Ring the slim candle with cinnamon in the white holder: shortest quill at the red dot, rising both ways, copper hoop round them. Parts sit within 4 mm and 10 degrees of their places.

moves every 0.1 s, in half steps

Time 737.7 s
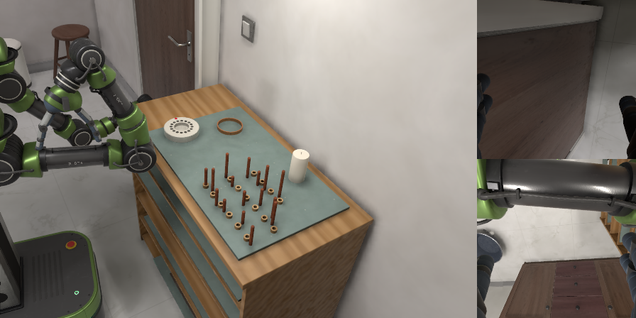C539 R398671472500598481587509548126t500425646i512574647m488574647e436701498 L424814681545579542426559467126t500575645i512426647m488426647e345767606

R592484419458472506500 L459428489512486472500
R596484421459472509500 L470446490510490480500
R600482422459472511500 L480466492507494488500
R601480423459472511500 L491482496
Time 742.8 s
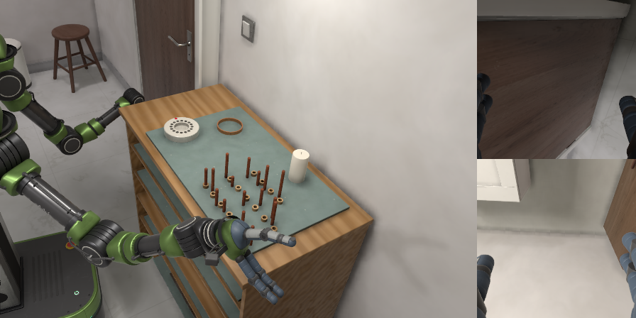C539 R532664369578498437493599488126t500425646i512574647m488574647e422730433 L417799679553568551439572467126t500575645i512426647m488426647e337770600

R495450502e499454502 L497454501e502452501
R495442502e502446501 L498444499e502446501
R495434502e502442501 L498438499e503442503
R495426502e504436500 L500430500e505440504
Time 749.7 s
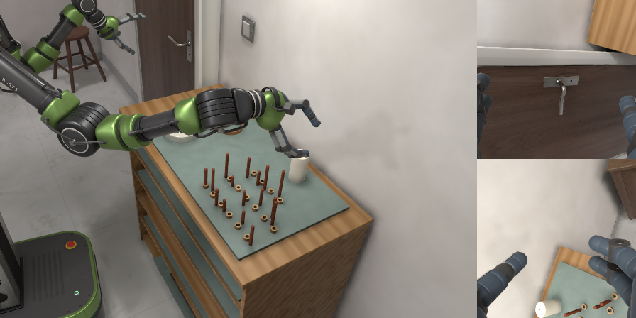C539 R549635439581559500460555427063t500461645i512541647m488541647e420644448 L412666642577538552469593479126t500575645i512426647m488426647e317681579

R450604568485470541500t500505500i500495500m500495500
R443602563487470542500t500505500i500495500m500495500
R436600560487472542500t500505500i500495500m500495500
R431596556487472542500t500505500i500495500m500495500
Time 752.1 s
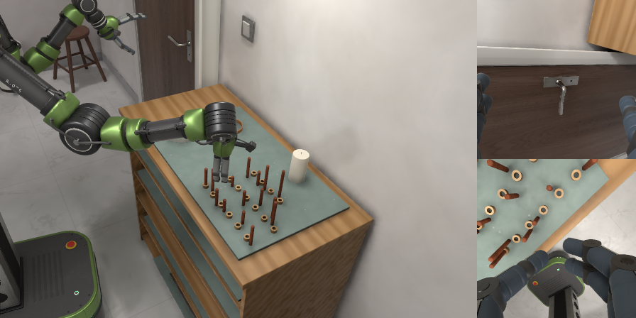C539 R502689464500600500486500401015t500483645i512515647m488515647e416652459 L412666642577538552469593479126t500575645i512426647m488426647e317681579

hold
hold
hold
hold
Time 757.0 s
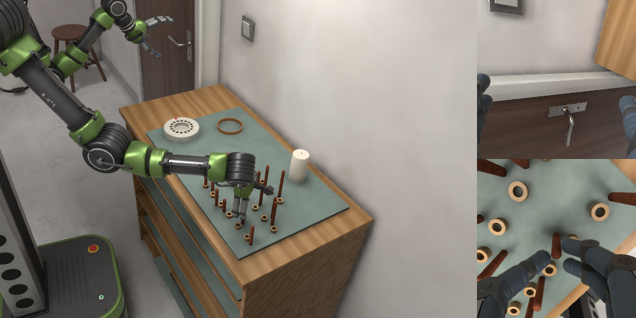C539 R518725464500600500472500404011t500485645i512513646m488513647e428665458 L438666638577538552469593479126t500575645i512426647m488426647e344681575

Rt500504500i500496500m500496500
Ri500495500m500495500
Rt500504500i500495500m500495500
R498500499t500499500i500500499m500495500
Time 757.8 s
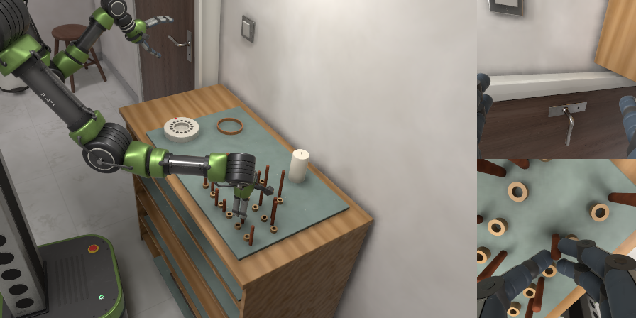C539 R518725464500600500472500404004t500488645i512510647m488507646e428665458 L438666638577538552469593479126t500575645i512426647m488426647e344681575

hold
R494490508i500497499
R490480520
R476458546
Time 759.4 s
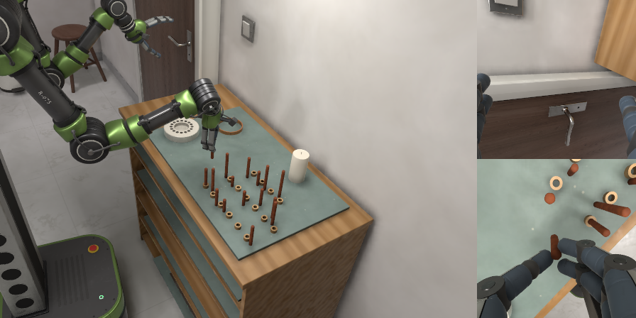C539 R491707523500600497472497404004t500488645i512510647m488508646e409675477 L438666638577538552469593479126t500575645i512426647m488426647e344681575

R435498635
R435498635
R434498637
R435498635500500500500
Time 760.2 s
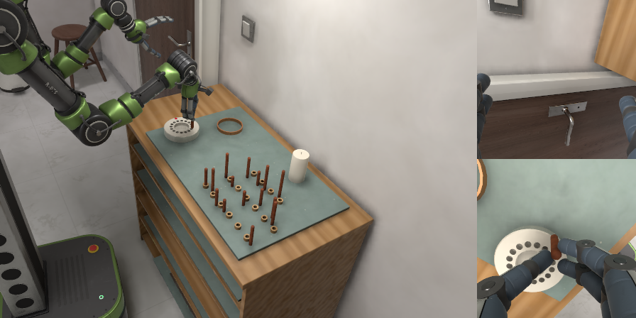C539 R470707566501600495472495404004t500488645i512510647m488508646e405672493 L438666638577538552469593479126t500575645i512426647m488426647e344681575

R437524630
R440538622501500498500
R446544609
R458536580
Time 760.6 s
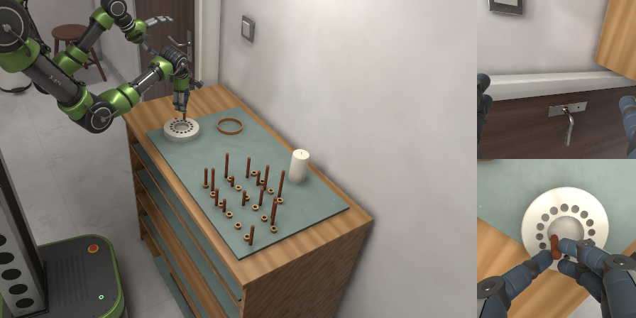C539 R462712584501600494472495404004t500488645i512510647m488508646e404669503 L438666638577538552469593479126t500575645i512426647m488426647e344681575

R472522551
R485510526
hold
hold
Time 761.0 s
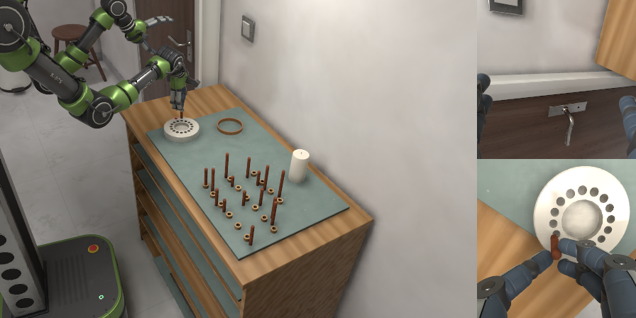C539 R459715591501600495472495404004t500488645i512510647m488508646e403667506 L438666638577538552469593479126t500575645i512426647m488426647e344681575

hold
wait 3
R500498494
hold
hold
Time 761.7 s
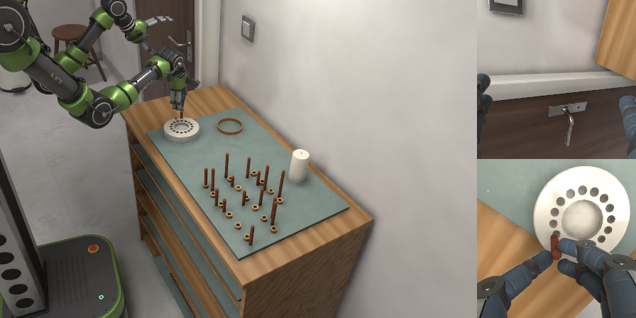C539 R459715591501600495472495404004t500488645i512510647m488508646e403667506 L438666638577538552469593479126t500575645i512426647m488426647e344681575

hold
hold
R500504496497500501500
R500508494
R500510494
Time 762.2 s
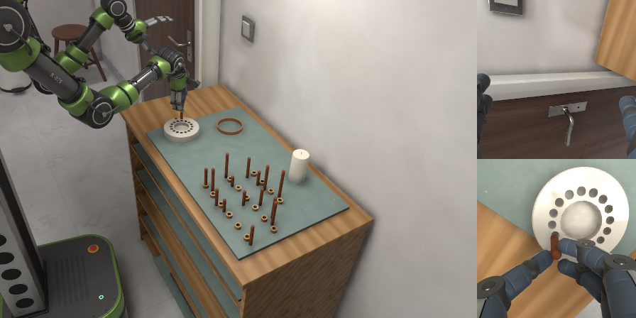C539 R459716590501600494472494404004t500488645i512510647m488508646e404667506 L438666638577538552469593479126t500575645i512426647m488426647e344681575

R500508496498500499500
R499508497
R499508497
R499510497
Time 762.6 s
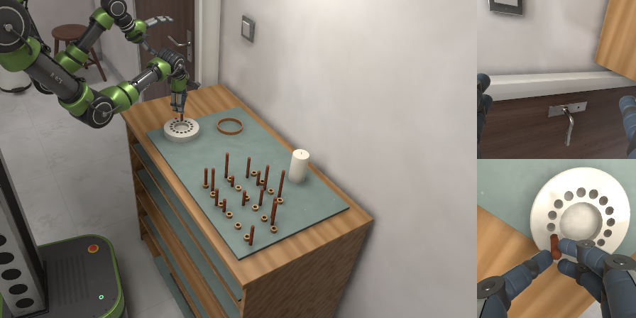C539 R459718590501600493472494404004t500488645i512510647m488508646e404667507 L438666638577538552469593479126t500575645i512426647m488426647e344681575

R499510497
R499508497
hold
hold
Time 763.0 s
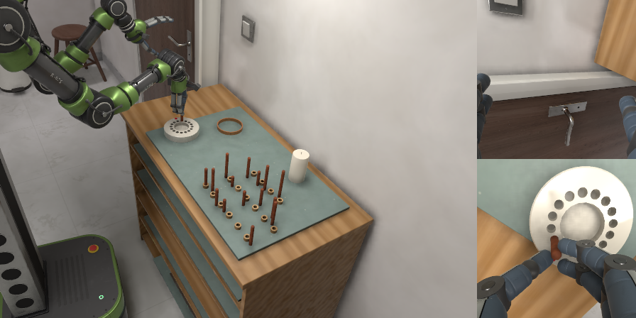C539 R459719590501600493472494404004t500488645i512510647m488508646e404667506 L438666638577538552469593479126t500575645i512426647m488426647e344681575

hold
R497506497
R497510497t500501500
R497510497i500499500
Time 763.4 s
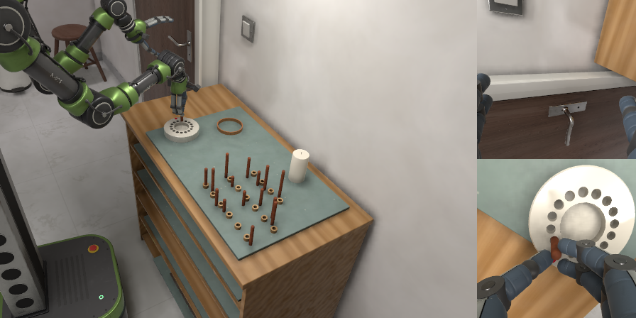C539 R459720590501600493472494404004t500488645i512510647m488508646e403667506 L438666638577538552469593479126t500575645i512426647m488426647e344681575

Rt500499500i500501500m500501500
Rt500498500i500502500m500503500
Rt500496500i500504500m500504500
hold
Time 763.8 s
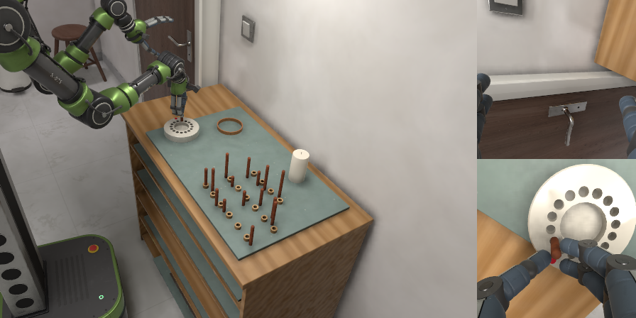C539 R459721590501600493472494404010t500485645i512513647m488510646e403667506 L438666638577538552469593479126t500575645i512426647m488426647e344681575

Rt500499500i500503500m500504501
hold
Rt500499500m500503501
R499492497t500499500
R500482496
R505456489m500501500
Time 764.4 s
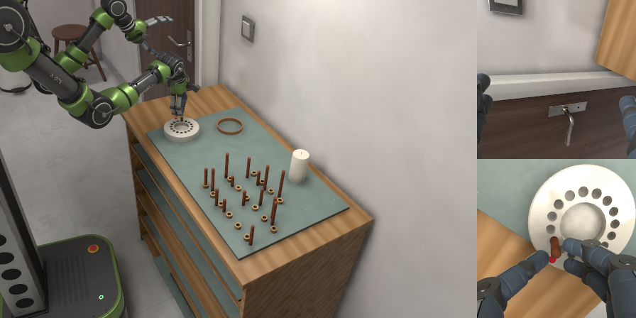C539 R459720590501600493472494404014t500484645i512515647m488514647e403667506 L438666638577538552469593479126t500575645i512426647m488426647e344681575

R512430477502500501500
R526410452
R539404427
R553414403502500501500
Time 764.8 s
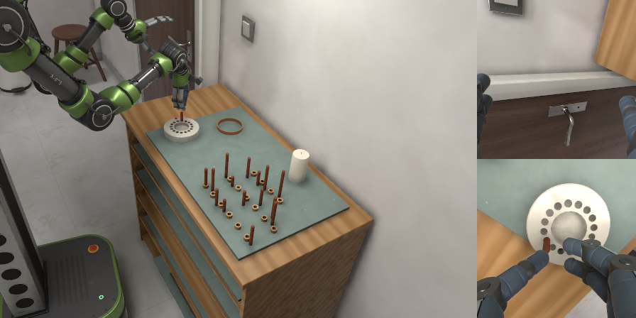C539 R462708584501600494472495404014t500484645i512515647m488515647e405668504 L438666638577538552469593479126t500575645i512426647m488426647e344681575

R564430388
R571456378502500501500
R573476372502500501500
R574490369504500502500
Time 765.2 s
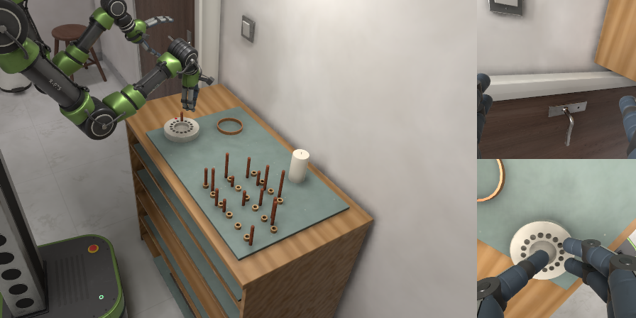C539 R473699566501600496472496404014t500484645i512515647m488515647e408670496 L438666638577538551469593479126t500575645i512426647m488426647e344681575

R574496369
R575498367
R574498369503500499500
R575500367
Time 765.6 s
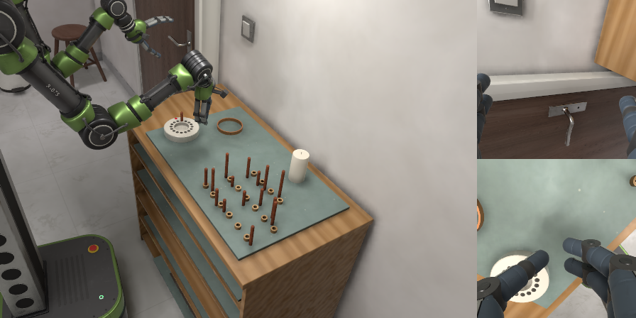C539 R486699546500600497472498404014t500484645i512515647m488515647e411671488 L438666638577538552469593479126t500575645i512426647m488426647e344681575

R574500369502500501500
R574500369502500501500
R576504369
R573518372503500499500
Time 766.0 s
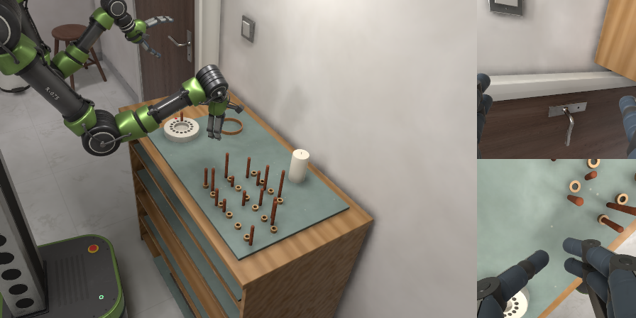C539 R498699525500600499472499404014t500484645i512515647m488515647e417671480 L438666638577538552469593479126t500575645i512426647m488426647e344681575

R568538379
R554568401
R541590428
R522600457
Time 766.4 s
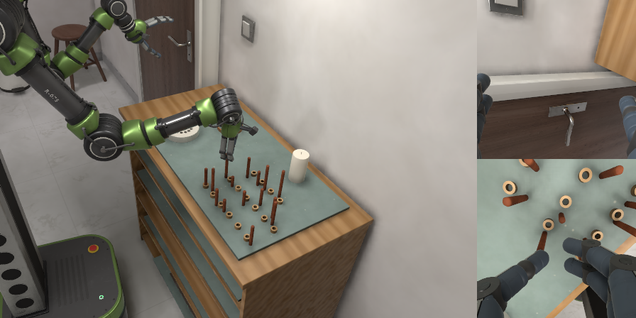C539 R508706509500600500472500404014t500484645i512515647m488515647e420669474 L438666638577538552469593479126t500575645i512426647m488426647e344681575

R509594478
R501572492
R499546497
hold
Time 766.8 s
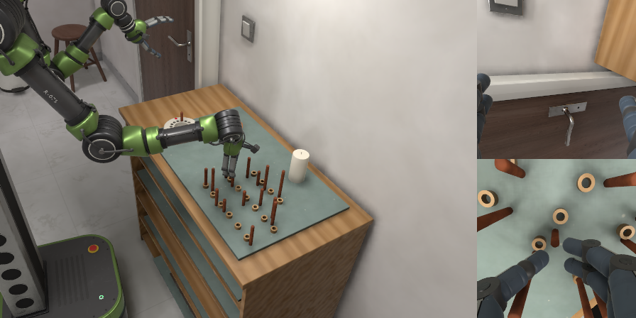C539 R510721506500600500472500404014t500484645i512515647m488515647e420670473 L438666638577538552469593479126t500575645i512426647m488426647e344681575

hold
R498502499
hold
hold
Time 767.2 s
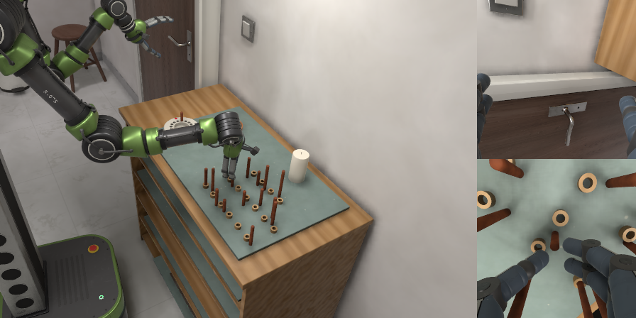C539 R510722506500600500472500404014t500484645i512515647m488515647e420670473 L438666638577538552469593479126t500575645i512426647m488426647e344681575

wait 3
R497498501
hold
hold
R497508503
R497520503502500501500i500499499
R495524502t500502499i500497499m500498499
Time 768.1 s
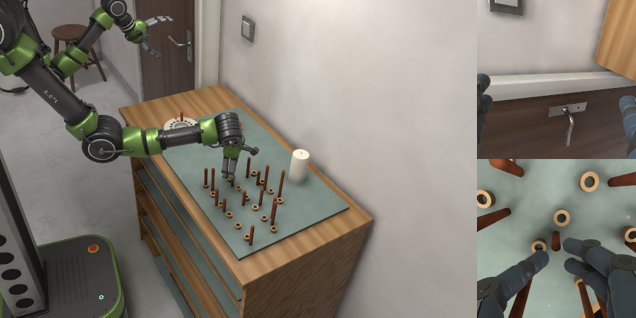C539 R510724506500600500472500404014t500484645i512515647m488515647e420670473 L438666638577538552469593479126t500575645i512426647m488426647e344681575

R497520501t500502500i500499500m500499500
R498512499t500502500i500498500m500499500
Rt500501500m500499500
Ri500500499
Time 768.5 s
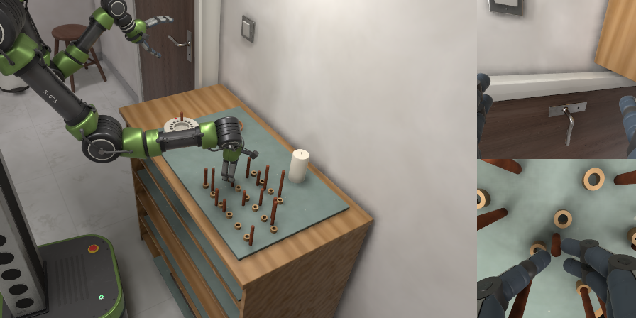C539 R510727506500600500472500404011t500486645i512513647m488514646e420670473 L438666638577538552469593479126t500575645i512426647m488426647e344681575

Rt500504500i500496500m500496500
Ri500496500m500496500
R498500499t500504500m500496500
Rt500499500i500501500m500495500
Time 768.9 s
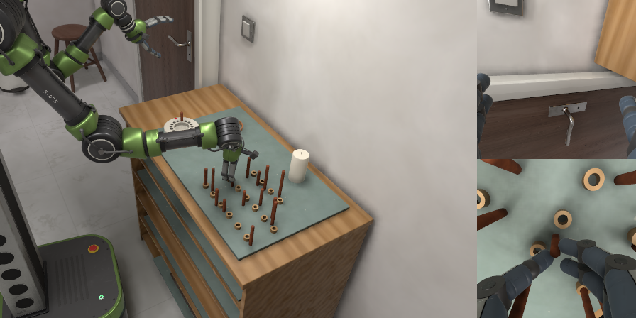C539 R510727506500600500472500404005t500488646i512511647m488510646e420670473 L438666638577538552469593479126t500575645i512426647m488426647e344681575

Ri500501500m500495500
Rm500495500
Rt500503499i500497499m500500499
hold
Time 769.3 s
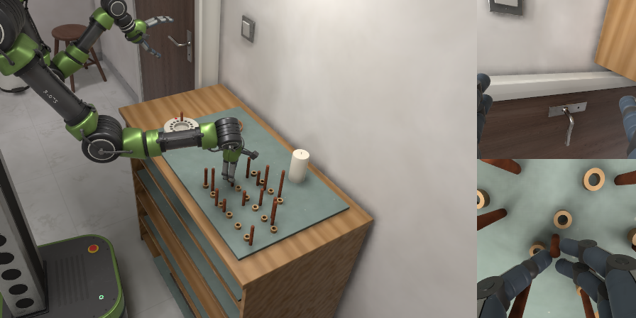C539 R510727506500600500472500404005t500487645i512512647m488505647e420670473 L438666638577538552469593479126t500575645i512426647m488426647e344681575

R498496499
R498492499
R498482499
R498460499t500501500
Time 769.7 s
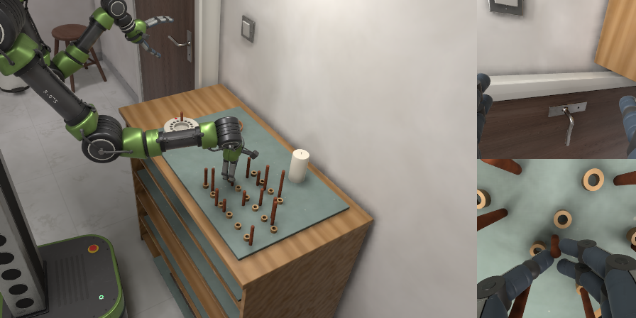C539 R510726506500600500472500404003t500489645i512511647m488507646e420670473 L438666638577538552469593479126t500575645i512426647m488426647e344681575

R497434501498500499500
R497410501
R494394504
R487386516
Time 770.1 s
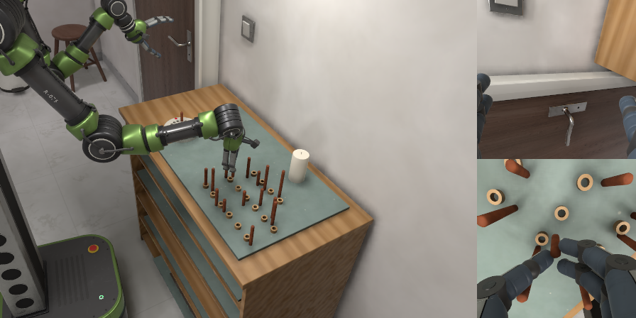C539 R510714506500600500472500404004t500488645i512511647m488507646e420670473 L438666638577538552469593479126t500575645i512426647m488426647e344681575

R475386535
R457398562497500501500
R443416585
R429444603
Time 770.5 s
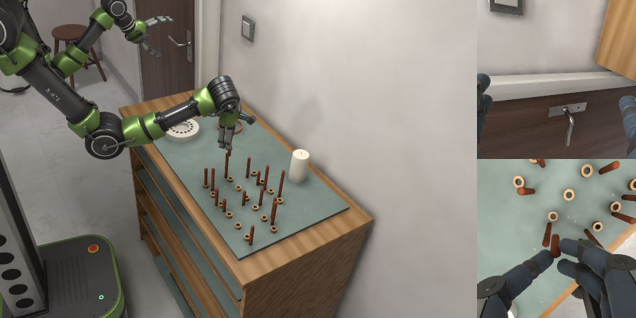C539 R506699512500600499472499404004t500488645i512511647m488507646e420669477 L438666638577538552469593479126t500575645i512426647m488426647e344681575

R422466613498500499500
R420484618498500499500
R419492620
R418498619
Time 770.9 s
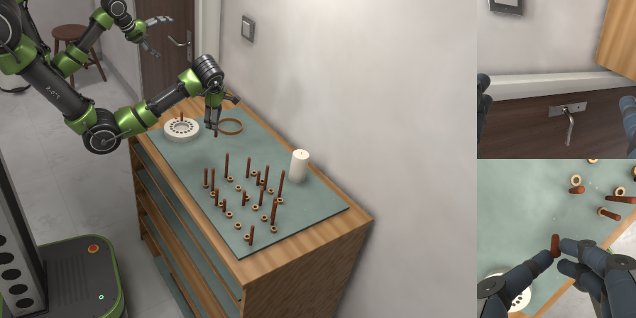C539 R492693533501600498472498404004t500488645i512511647m488507646e415671484 L438666638577538552469593479126t500575645i512426647m488426647e344681575

R418498619498500499500
R417498621
R417498621
R417500621500500500500
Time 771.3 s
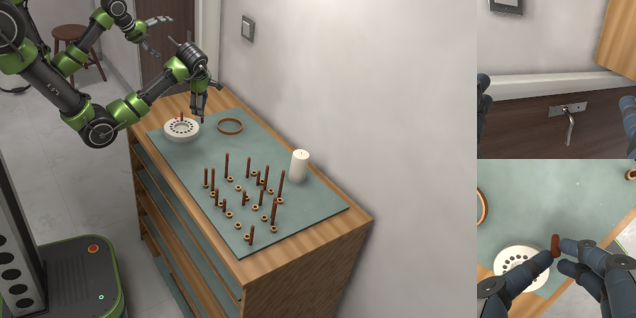C539 R479693552501600496472497404004t500488645i512511647m488507646e410671491 L438666638577538552469593479126t500575645i512426647m488426647e344681575

R419500620
R420504618500500500500
R421512617
R422534613500500500500
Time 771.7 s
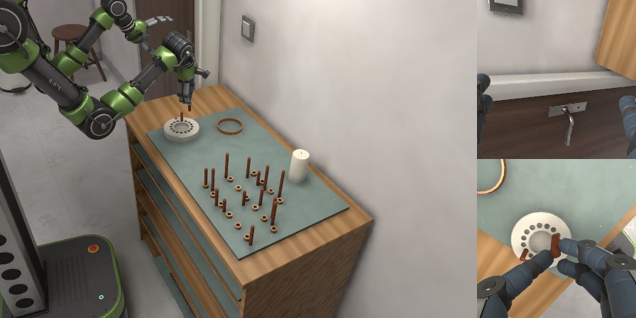C539 R467694572501600496472496404004t500488645i512511647m488507646e406670499 L438666638577538552469593479126t500575645i512426647m488426647e344681575

R428554604
R440578587500500500500
R453594567
R468598541
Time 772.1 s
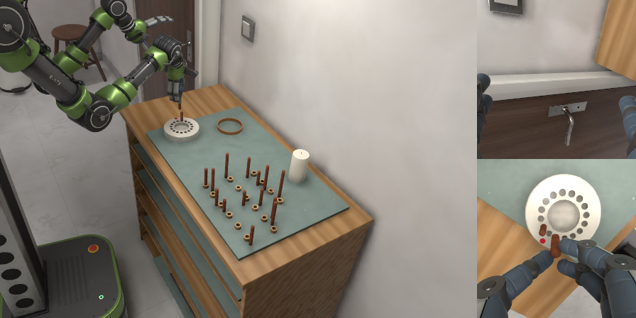C539 R457705587501600495472495404004t500488645i512511647m488507646e402669504 L438666638577538552469593479126t500575645i512426647m488426647e344681575

R481588520
R491564507
R496540500
hold
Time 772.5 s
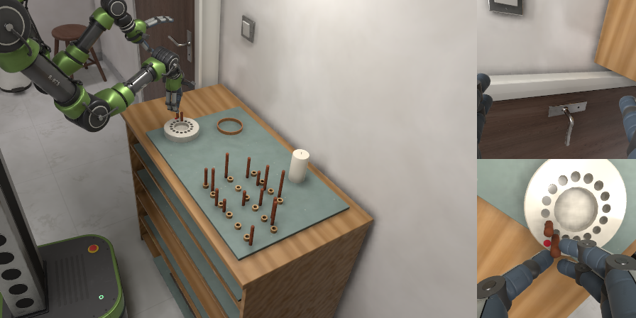C539 R454717590501600495472495404004t500488645i512511647m488507646e401669504 L438666638577538552469593479126t500575645i512426647m488426647e344681575

hold
hold
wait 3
R500498496
hold
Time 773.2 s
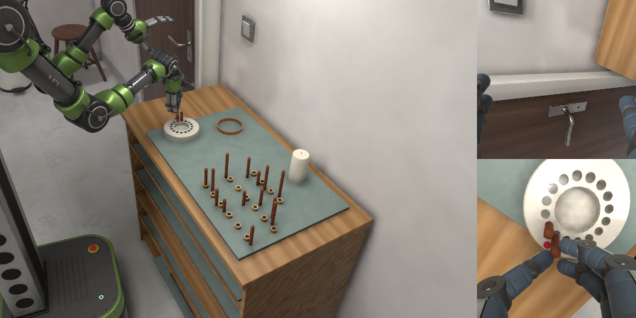C539 R454718590501600495472496404004t500488645i512511647m488507646e401669504 L438666638577538552469593479126t500575645i512426647m488426647e344681575

R500498496
hold
hold
R500502494504500502500
R501506492506500502500
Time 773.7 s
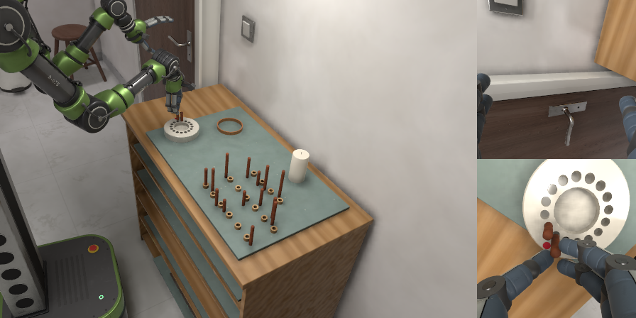C539 R455718589500600496472496404004t500488645i512511647m488507646e401669504 L438666638577538552469593479126t500575645i512426647m488426647e344681575

R501508492
R500510494
R500512496
R499512497
